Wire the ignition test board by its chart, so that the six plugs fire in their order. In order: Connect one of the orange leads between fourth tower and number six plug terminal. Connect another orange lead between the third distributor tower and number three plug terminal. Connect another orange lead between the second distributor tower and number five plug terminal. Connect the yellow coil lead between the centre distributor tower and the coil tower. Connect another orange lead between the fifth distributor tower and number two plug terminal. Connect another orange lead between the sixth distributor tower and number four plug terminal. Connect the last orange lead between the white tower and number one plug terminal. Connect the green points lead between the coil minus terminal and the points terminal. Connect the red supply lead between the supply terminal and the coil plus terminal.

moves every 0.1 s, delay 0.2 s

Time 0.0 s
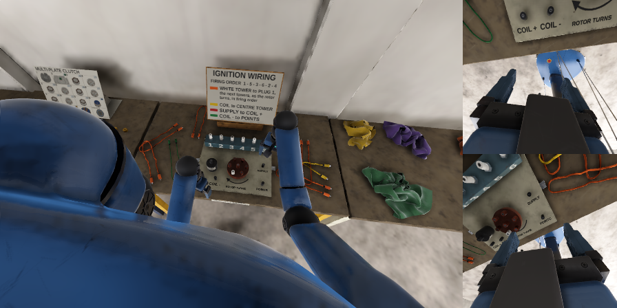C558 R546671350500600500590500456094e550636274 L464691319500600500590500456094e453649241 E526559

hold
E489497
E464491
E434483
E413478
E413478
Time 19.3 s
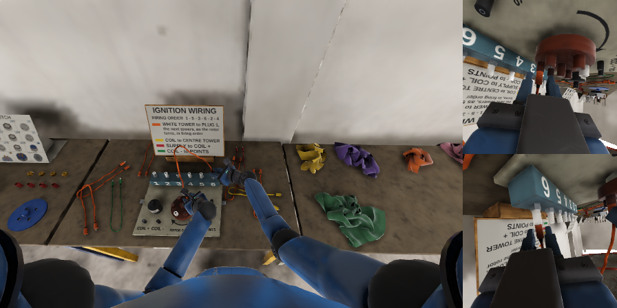C552 R475701376425548545449500414023e543648277 L447704341449567553428500431030e444655239 E500552

R516488490 L517450483
R518487490 L510445490
R518486490 L505443496
R518483490500500501500 L502442499500498499500
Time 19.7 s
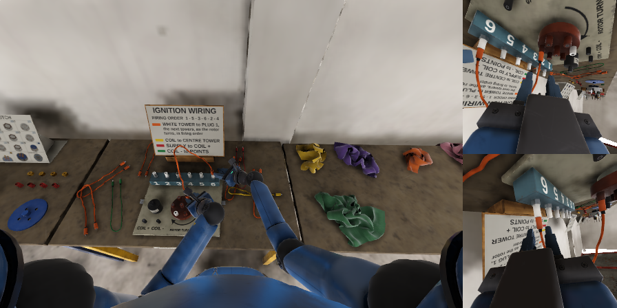C552 R483695372425548545449500414023e547652269 L456682333449567553428500431030e440655237 E500552

R517480490501500502500 L500441500503492495500
R516479490501500503500 L499441500507486490500
R515478490 L494443502514483486500
R514477492500500502500 L486448504520482484500
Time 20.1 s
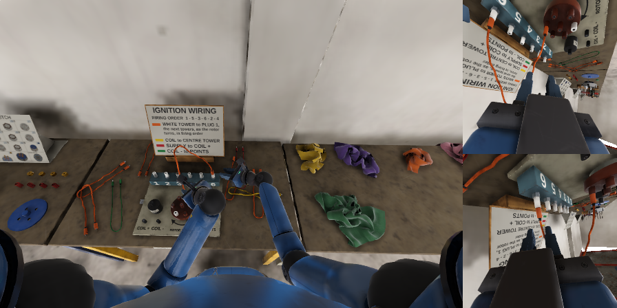C552 R491687367424546546448500414023e550654262 L456656333449569551436509424030e447656246 E500552

R512476492501500502500 L473461506520480483500
R511475493501500502500 L462475507517477482500
R511475493500501501500 L457488508515474482500
R512476494500501501500 L456496507513473481500
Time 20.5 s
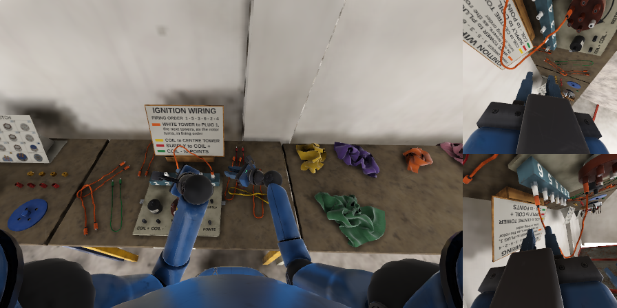C552 R497676363423544546448499414023e552655257 L445639335451567555468545417030e449655252 E500552

R512476494500502501500 L458500507513474481500
R512475494500502500500 L459501507512474481500
R512475493500502499500 L460503506512474481500
R512476494500503499500 L462507506511474481500
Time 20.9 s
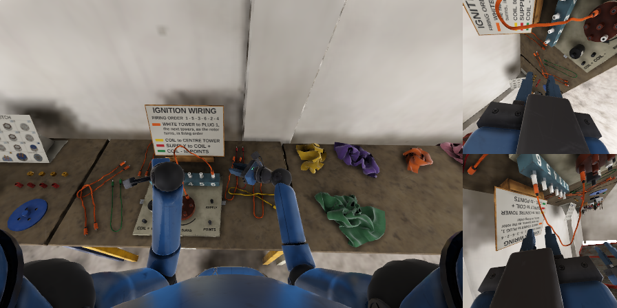C552 R502667361424543548446498416023e553655254 L429638338450571549511562422030e448655255 E500552

R512476494500504499500 L465515505509474481500
R512476494499504499500 L468522504508473480500
R512476494499504499500 L474529503506473480500
R512476494500505498500 L479534502503473480500
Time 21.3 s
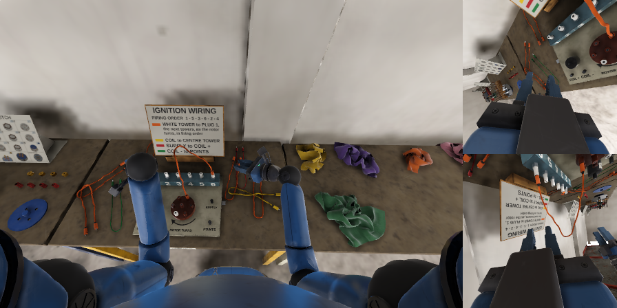C552 R507656358427545552442499419023e553655252 L413643340455579542557562446030e445654260 E500552

R511478495500505498500 L483538501501472480500
R510480495499504499500 L485541500500472481500
R509482495499503499500 L485544500500472482500
R508484496500503499500 L484546501500472483500
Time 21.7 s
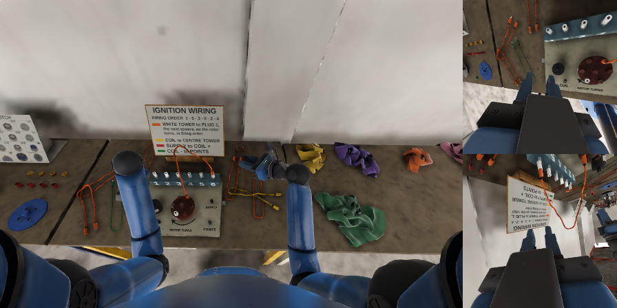C552 R513645355432547557436500424023e554655251 L403661341468591526592537484030e440654263 E500552

R507486497 L484545502502476487500
R506488497499502500500 L485541503504481491500
R505489497 L488533502504486494500
R504491498500501499500 L491524501503491496500
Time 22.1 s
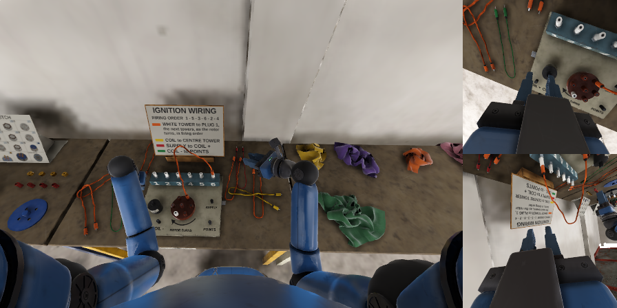C552 R516639353435548559433500426023e554655252 L396681342479596518596517521030e438653263 E500552

R502495499 L495512501
L498503501501499500500
L500500500
hold
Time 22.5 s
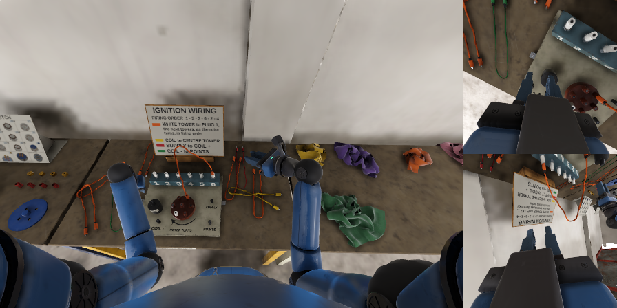C552 R517636353436549560432500427023e554655254 L393688343482596519595512529030e437653262 E500552

hold
L500499500
hold
L500498501
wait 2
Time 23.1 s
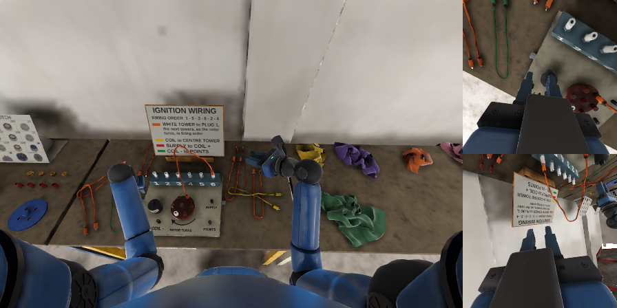C552 R517636353436549560432500427023e554655253 L393688343481596519595513529030e437653262 E500552

hold
B500501500
B500507500
B501515500
B501523500
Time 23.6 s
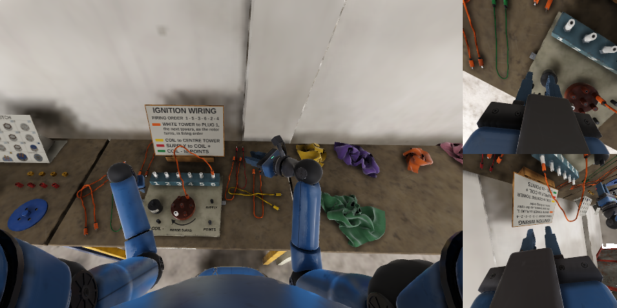C552 R517636353436548560432500427023e554655253 L393687343481596519595513529030e437653262 E500552

B500531500
B500538499
B501543499
B501547500
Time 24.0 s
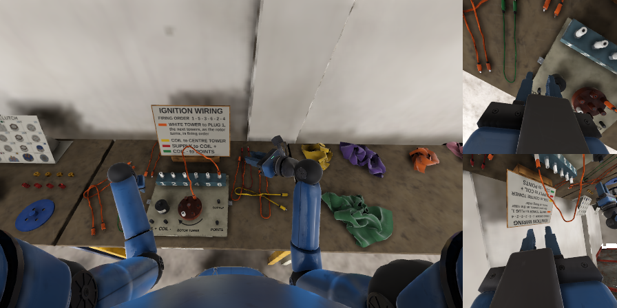C552 R517637353436548559432500427023e555655253 L393687343481596519595513529030e439653262 E500552

B501551500
B501554499
B501557499
B501557499
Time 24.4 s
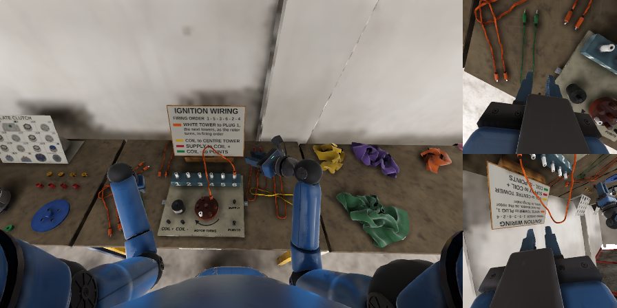C552 R517636353436548560432500427023e556655253 L393687343481596519595513529030e440653262 E500552

B501556500
B501555500
B501552499
B501547499
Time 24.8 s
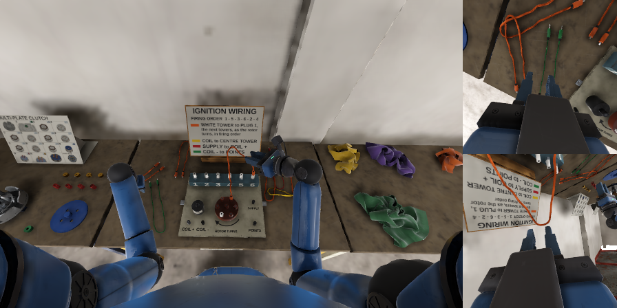C552 R517636353436549560432501427023e555655253 L393688343481596519595512529030e438653262 E500552

B501543500
B501538500
B501531500
B500523500
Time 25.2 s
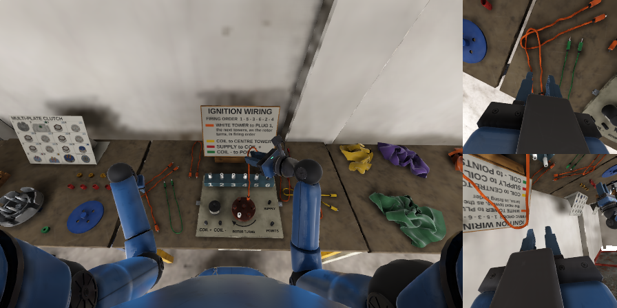C552 R517636353436549560432501427023e556655253 L393688343481596519595512529030e440653262 E500552

B500516500
B500508500
hold
hold
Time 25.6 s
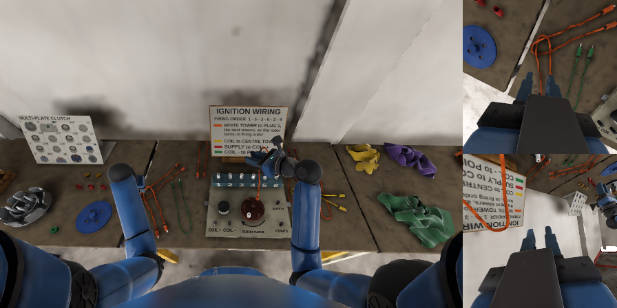C552 R517636353436549560432501427023e555655253 L394688343482596519595512529030e439653262 E500552

hold
hold
hold
hold
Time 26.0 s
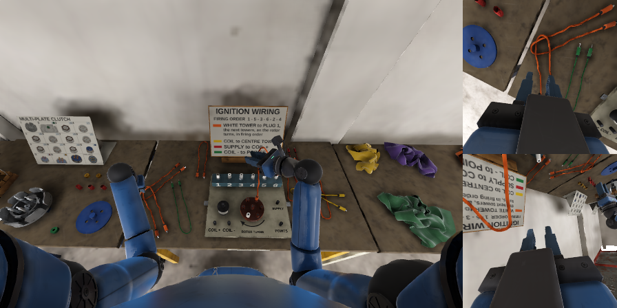C552 R517636353436548560432500427023e553655253 L393687343481596519595513529030e437653262 E500552

hold
hold
hold
R501500502 L500501502
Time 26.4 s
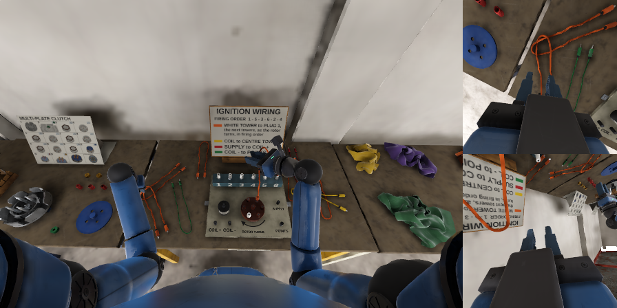C552 R517636353436549560432501427023e554655253 L393688343481596519595513529030e438653262 E500552

R499502515 L495508512501497499500
R498505529 L490516525501493497500
R498513542 L487524538502489495500
R499522548 L485528545503485494500
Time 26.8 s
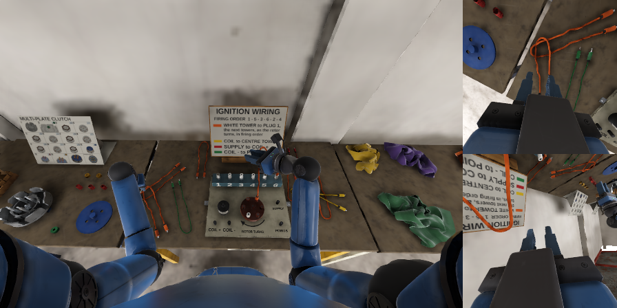C552 R517637360436548559432500427023e554654260 L391691349482596519593510534030e435652268 E500552

R500530541 L486530541503486494500
R500533528 L489530533503488496500
R501529513 L494526518502493498500
R501523502 L498521506
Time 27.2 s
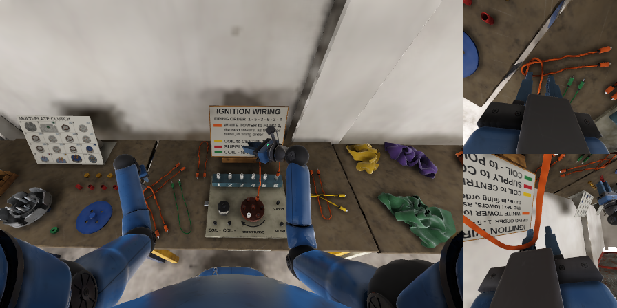C552 R517648375436549559432500426023e554653266 L386703364486597519586502551030e430647278 E500552

R501513498 L499512500501499500500
hold
L500500500
hold
